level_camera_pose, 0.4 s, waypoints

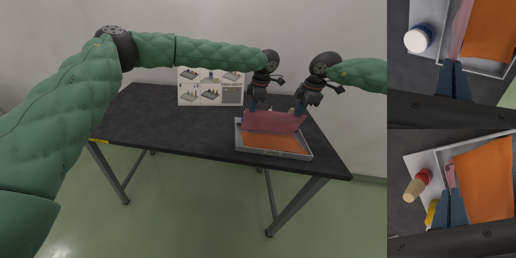R 461 377 560, 1 100 4, -19 4 -98, 2. L 270 376 598, 1 100 5, -19 5 -98, 2. Base. Camera 513, 0 64 77, 100 1 0
R615594390501600504481504402002 L567594399501600505481505402002 B500500500

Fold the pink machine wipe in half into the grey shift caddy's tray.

R613602380505597524481525405000 L565602389505597524481524405000
